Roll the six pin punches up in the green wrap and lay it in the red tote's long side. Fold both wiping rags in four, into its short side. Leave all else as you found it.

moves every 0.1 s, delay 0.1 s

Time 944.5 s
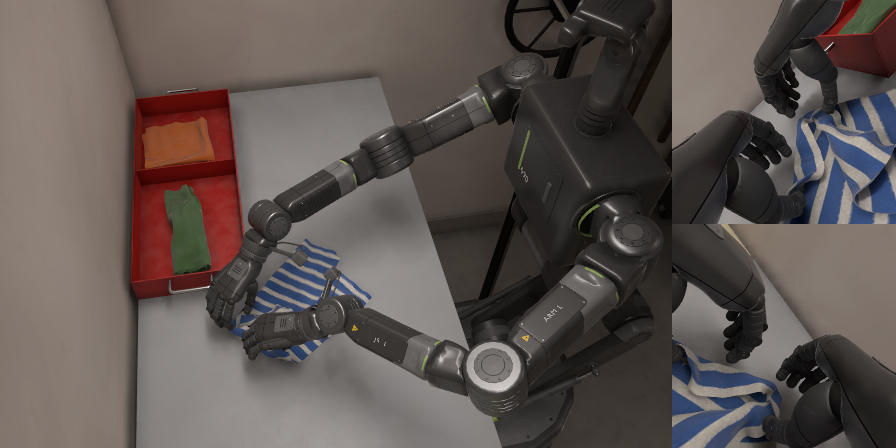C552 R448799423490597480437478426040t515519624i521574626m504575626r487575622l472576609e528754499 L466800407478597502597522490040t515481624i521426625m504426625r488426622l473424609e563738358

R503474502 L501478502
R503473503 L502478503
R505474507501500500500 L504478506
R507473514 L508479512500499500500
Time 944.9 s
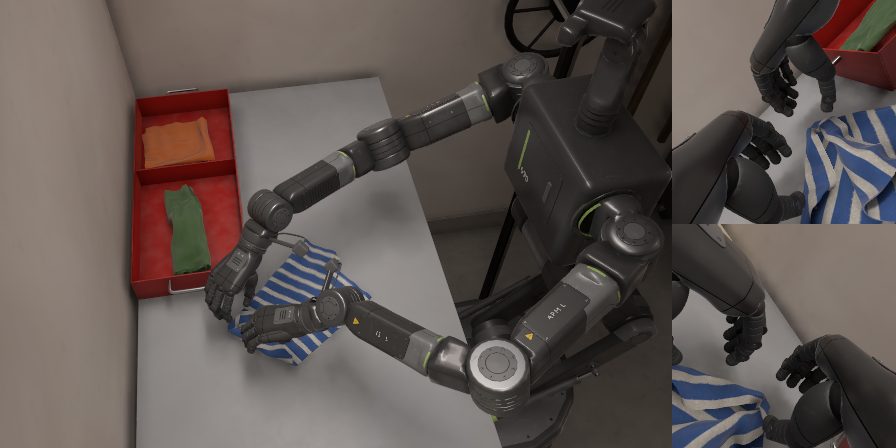C552 R448789423489597480437477426040t515519624i521574626m504575626r487575622l472576609e526751504 L466791407478597502597523490040t515481624i521426625m504426625r488426622l473424609e563734357

R512475527502498501500 L516481523500498499500
R517477540502496500500 L523484533500497498500e495491504
R519478548503496500500 L527487538500497497500
R520478550503496499500 L528488539500496497500
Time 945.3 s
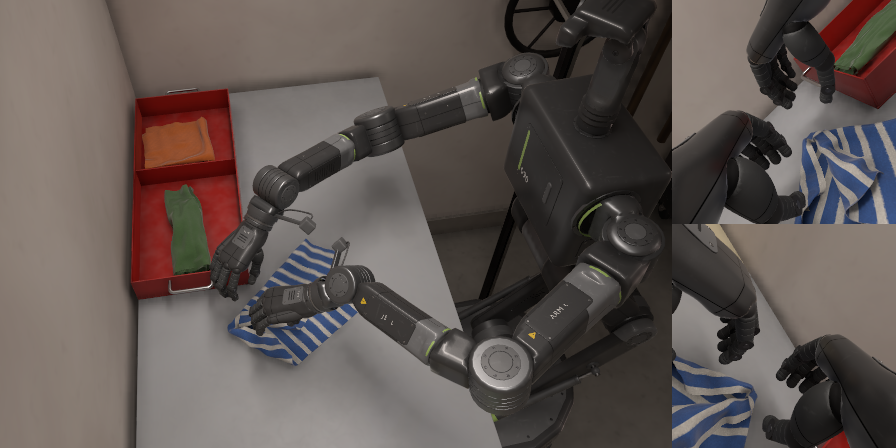C552 R453780435489598482439479423040t515519624i521574626m504575626r487575622l472576609e525753521 L473785417479598502598521493040t515481624i521426625m504426625r488426622l473424609e562731358

R520479549503495499500 L528489539500496497500
R520483548502495499500 L527491539500496498500
R518491548502494499500 L525497537500496497500e485498520
R517501548502493499500 L523505536500496497500
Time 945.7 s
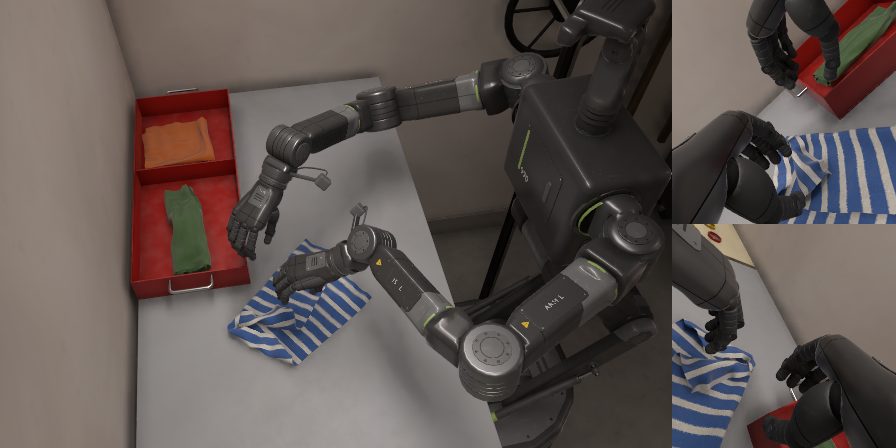C552 R462772454489598485444482419040t515519624i521574626m504575626r487575622l472576609e528754539 L484781432482598501598518499040t515481624i521426625m504426625r488426622l473424609e557730364

R516507547501492499500 L522509535500495497500
R515510546501492498500 L521511534500495497500
R515510545501492498500 L521511534500495496500
R515509544501492499500 L520511533500495496500e486507529
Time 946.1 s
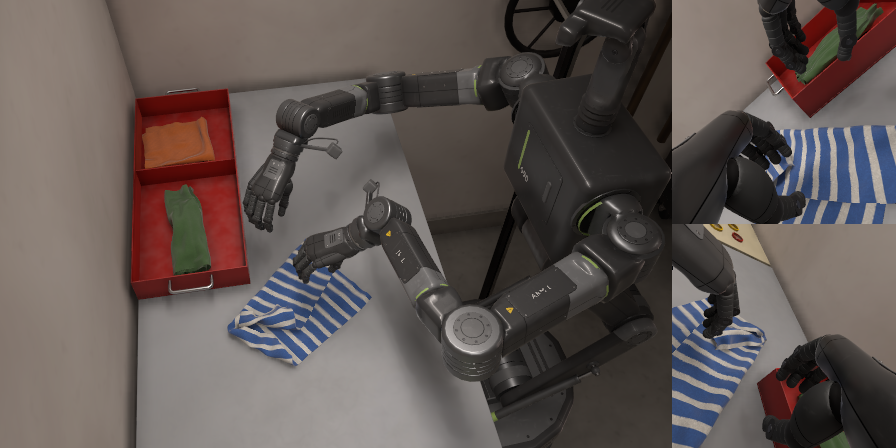C552 R468775473492599486453484413040t515519624i521574626m504575626r487575622l472576609e535756555 L493785446486599500599514506040t515481624i521426625m504426625r488426622l473424609e551734374

R516510544501492499500 L520511533500495497500e487506530
R514509542501493499500 L520511531500496497500
R510505527 L514507520
R505501510501498500500 L506502507500499499500
